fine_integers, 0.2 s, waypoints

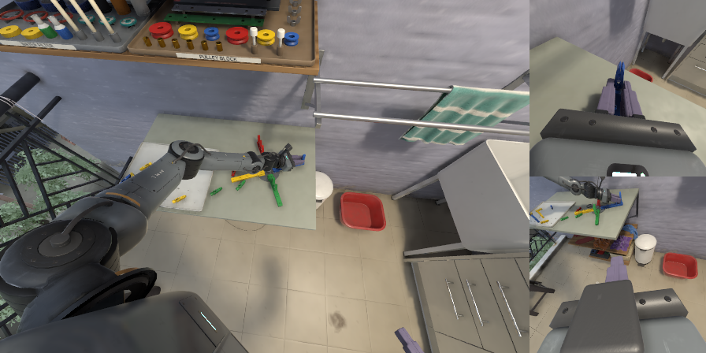R 310 -327 229, 49 76 -43, 84 -55 0, 0. L 701 207 40, 78 -45 -44, -53 -84 -8, 15. Base. Camera 209 40 807, 35 29 -89, 63 -77 0
30969,-32653,22876,-20203,-10929,-12738,0,70076,20670,3965,23747,-7443,15095,1546,0,0,0

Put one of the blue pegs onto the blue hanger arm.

30936,-32696,22904,-20204,-10929,-12737,0,70109,20688,3875,23741,-7441,15095,34,11,-15,1
